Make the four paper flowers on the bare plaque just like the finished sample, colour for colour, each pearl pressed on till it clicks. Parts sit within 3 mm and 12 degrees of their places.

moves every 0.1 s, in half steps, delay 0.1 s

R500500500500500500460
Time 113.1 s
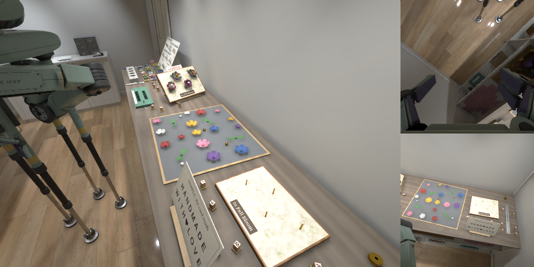C536 R360591336500600500542500591120e402555412

R504500504500498500460
R511502513500496500460
R525502530500492500460
R540504548500488500460
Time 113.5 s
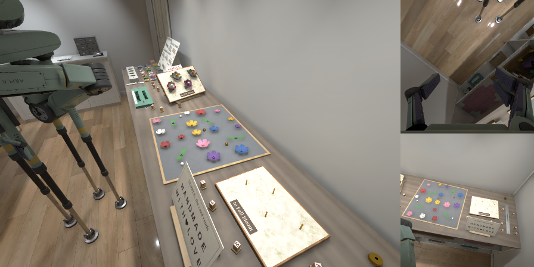C536 R362591338500600500541500591104e403555413

R556504567500482500460
R563506578500478500460
R571506585500474500460
R572508587502474500468
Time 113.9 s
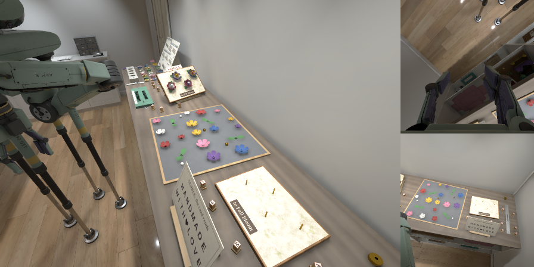C536 R373592352500600499528501596067e407558428

R572508587502474500500
R572508587502476500500
R574506589502476500500e482500611
R572506587502476500500e470488610
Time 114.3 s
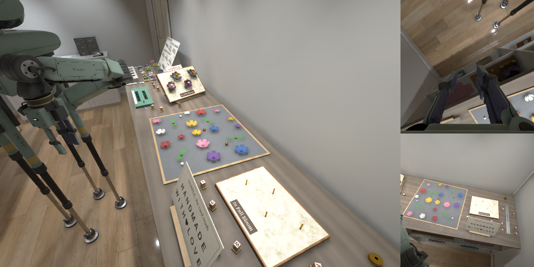C536 R388594370500600499510501599040e409563450

R572506589502474500500e468498604
R574508589500474500500e467508593
R572508587500476500500e456492588
R572508587502474498500e454492582
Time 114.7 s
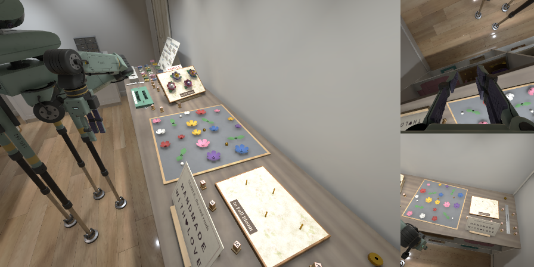C536 R403595388499600499492501600040e403563472

R572506589502474498500e461506571
R573506585500476500500e468518559
R565506576500478500500e472514548
R554506567502480500500e464490541
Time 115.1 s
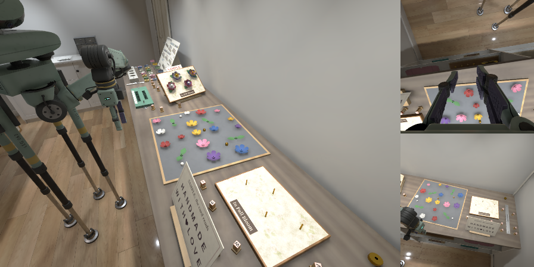C536 R418597406499600499475501597040e394563487

R540504548502486498500e467476527
R529502533502490498500e478482516
R515500515e491496507
R505500507e498502504
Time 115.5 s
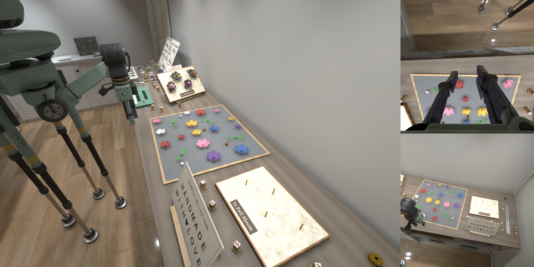C536 R426597415500600500466500594040e389561493

Re498500502
hold
hold
B501499501
B503496503
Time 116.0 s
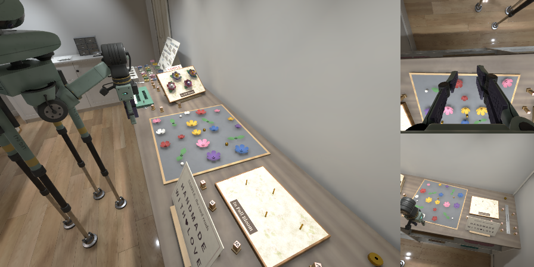C536 R426597415500600500466500594040e388561493

B505493507
B508489511
B511485515
B514481519
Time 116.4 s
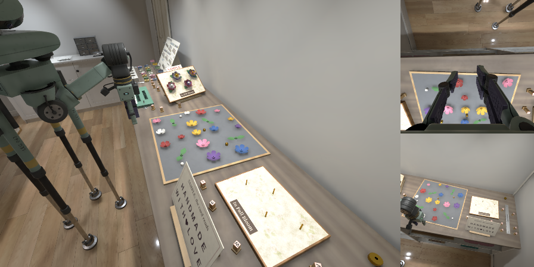C536 R427597415500600500464500593040e388561492

B516478522
B518475525
B521472528
B523469531
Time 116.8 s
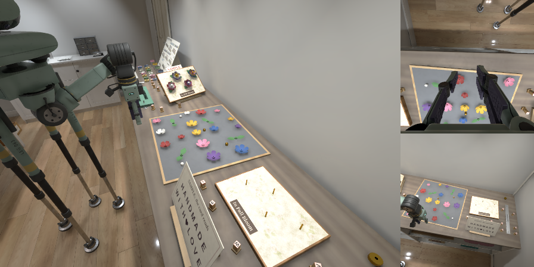C536 R432597414500600500459500591040e388561489

B525467534
B527465536
B530462539
B531459541
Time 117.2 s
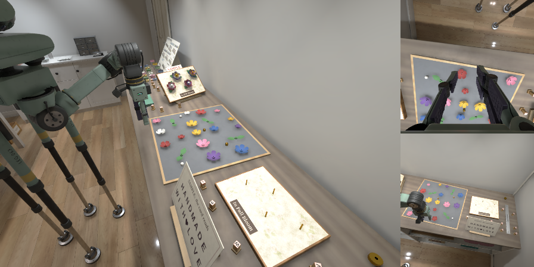C536 R440597413500600500450500587040e389561483

B533457543
B534456545
B535456546
B535455547
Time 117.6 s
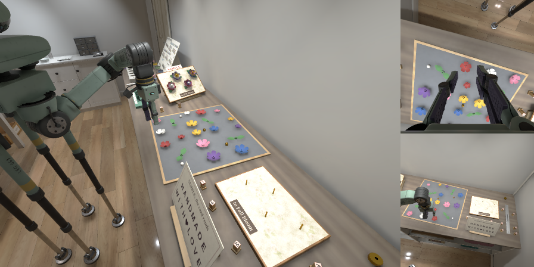C536 R449597412500600500440500580040e391561476

B535455546
B536453548
R502502498500500500500 B535454546
B536454547
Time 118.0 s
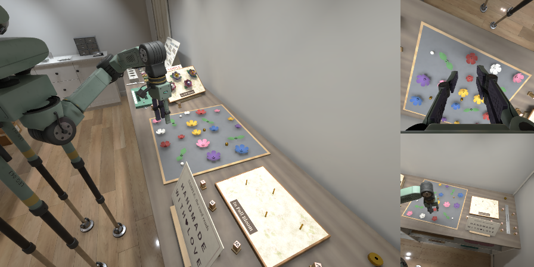C536 R460597413500600500430500571040e394561468

B535455546
B534456545
R500500500 B532458543
B532459542
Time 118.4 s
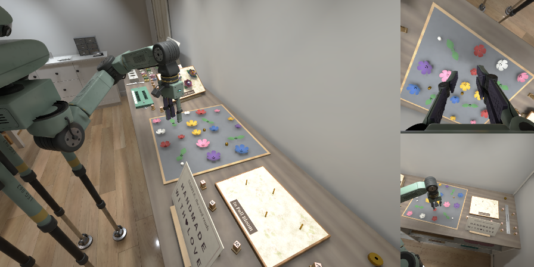C536 R471597415500600500421500561040e397562461

B531460541
B529462539
B527465535
B525467533
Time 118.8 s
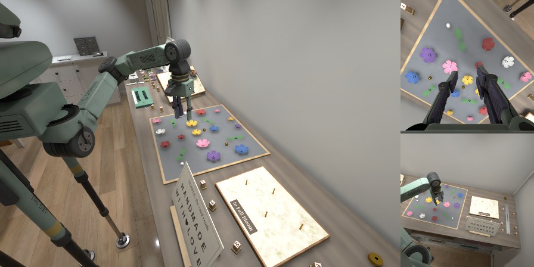C536 R480597418500600500414500552040e402561456

B522470530
B520472528
B518475525
B516479521
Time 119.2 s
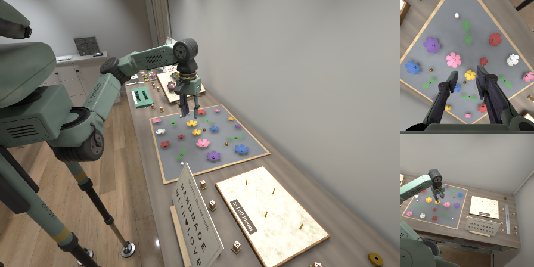C536 R487597421500600500410500544040e405561451

B513483517
B510487513
B507490510
B504494507
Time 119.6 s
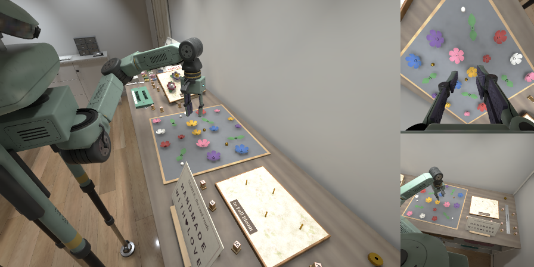C536 R490597423500600500408500539040e408561449

hold
hold
hold
hold
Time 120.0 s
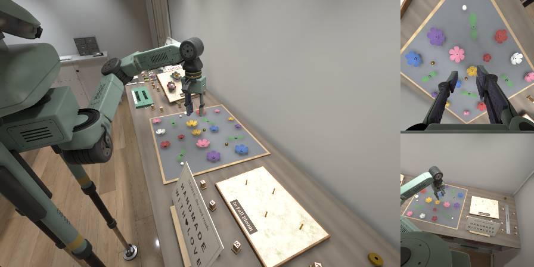C536 R491597424500600500408500538040e408561449

R497506494
R489512485500498500500
R479524468500496500500
R470534453500494500500
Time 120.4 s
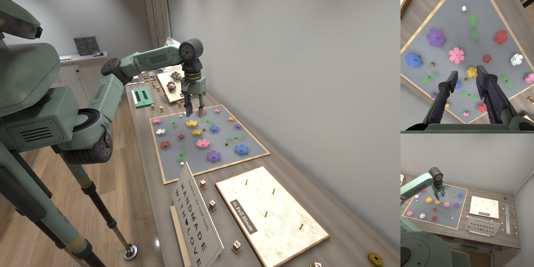C536 R490598423500600500407500538040e407562449

R461546438500490500500
R454552430500488500500
R452556427498490500500
R454560430498490500500
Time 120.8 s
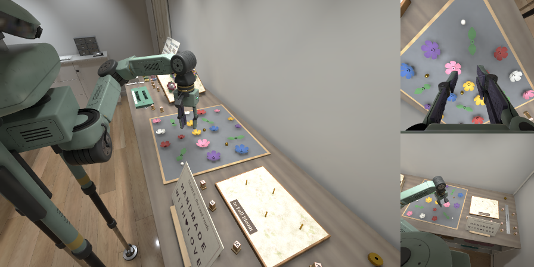C536 R483607411500600501405500532040e403563449

R463558442498492500500
R474552459498492502500
R486540479
R495528489
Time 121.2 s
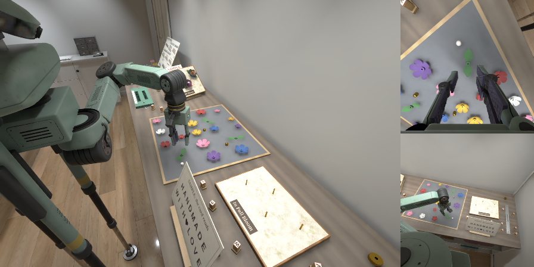C536 R475619399500600500403500526040e400565450

R498512498500500500500
R500504500
hold
hold
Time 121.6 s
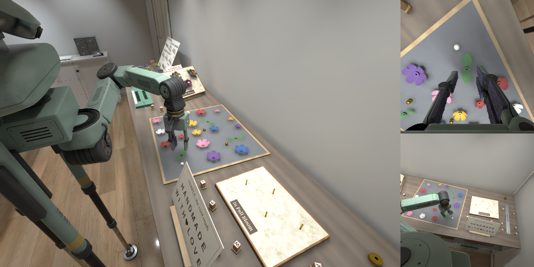C536 R474622398500600500403500525040e401567450

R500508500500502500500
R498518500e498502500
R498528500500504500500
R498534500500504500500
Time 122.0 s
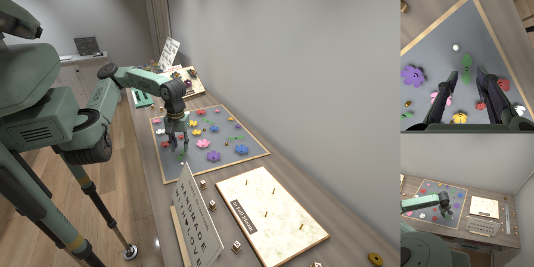C536 R474625398500600500403500526040e401567451

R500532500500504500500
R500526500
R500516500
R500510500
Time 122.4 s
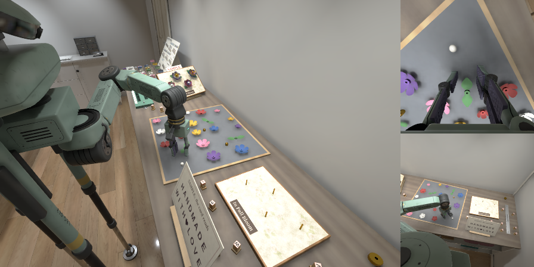C536 R474631398500600500404500528040e401570451

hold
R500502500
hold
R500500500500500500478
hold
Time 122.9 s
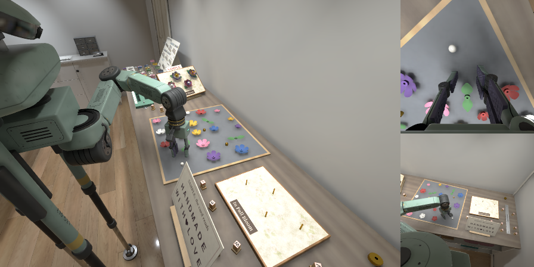C536 R474632398500600500404500528040e401570452

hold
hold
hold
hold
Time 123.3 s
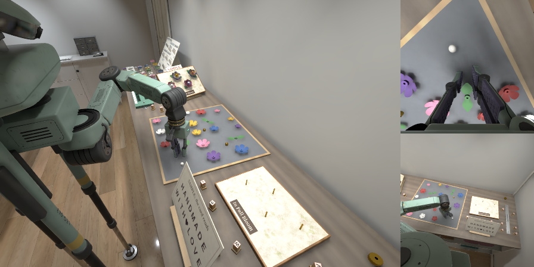C536 R474632398500600500404500528018e401570452

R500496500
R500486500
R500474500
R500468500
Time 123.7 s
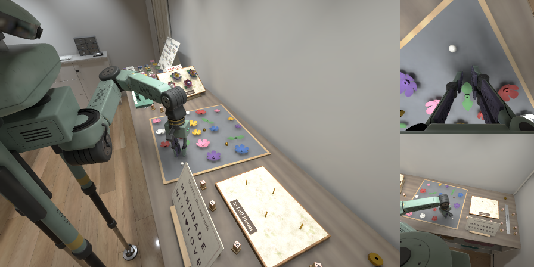C536 R474631398500600500404500528018e401570451

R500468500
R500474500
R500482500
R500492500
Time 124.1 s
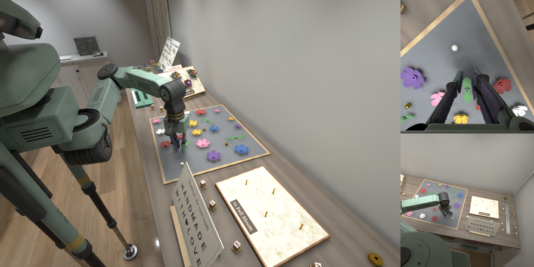C536 R474624398500600500404500528018e400567451

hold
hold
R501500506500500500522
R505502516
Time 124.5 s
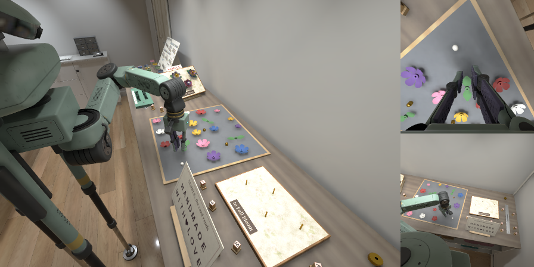C536 R474623398500600500404500528018e400567450

R509502533500498500500
R512504547500496500500
R511502553500496500500
R512502549
